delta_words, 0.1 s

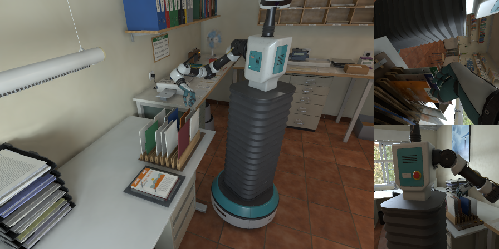R -13 586 1248, -15 82 -56, 95 -3 -31, 14, tips 15 32 124, 21 61 125, 4 62 125, -13 62 122, -28 64 109. Base. Camera 864, -2 51 86, 100 4 0

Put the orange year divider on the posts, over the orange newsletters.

R down 26 tipright 1 open 1t500500500i500500500m500500500l500500500 B500500500
